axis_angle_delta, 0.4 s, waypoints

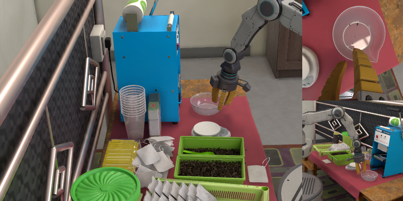R 583 -102 51, 24 -5 -97, 31 -94 12, 35. Camera -157 1509 1024, 49 -73 -47, -85 -53 -5

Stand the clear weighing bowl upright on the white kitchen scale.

position: 0.7 -0.1 -2.6; rotation: 0.67 -0.67 0.32 0.3; gripper: 3.5
